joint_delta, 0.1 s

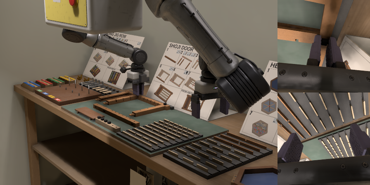R joints 14 47 -51 128 39 -95 -15, 304 -220 153, 0 0 -100, -96 26 0, 94. L joints 33 47 -57 70 60 -66 -72, 489 426 45, 0 0 -100, 100 -1 0, 14. Torso joints 625. Base. Camera -652 -1125 581, 57 78 -27, 80 -59 -1

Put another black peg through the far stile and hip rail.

L500500500500500500500511 B500500500
